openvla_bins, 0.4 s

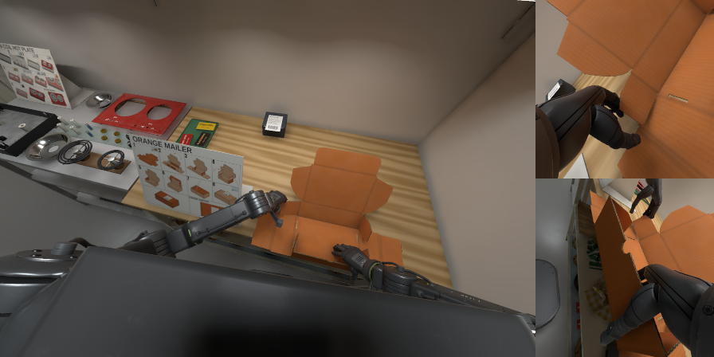R 267 300 626, 3 57 82, -52 -69 50, 81, tips 13 -12 103, 17 86 105, 3 89 104, -11 82 102, -23 82 89. L 43 119 707, 3 57 82, -60 67 -44, 40, tips 13 -13 105, 18 -66 105, 4 -65 105, -11 -64 102, -23 -65 92. Base. Head 8 58. Camera 1566, 0 -53 -85

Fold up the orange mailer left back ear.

128 128 128 128 128 128 254 128 128 128 128 128 128 128 128 128 128 128 128 128 128 128 153 139 111 160 202 190 124 127 137 129 128 120 130 128 125 129 128 126 128 128 125 128 128 128 128 128 128
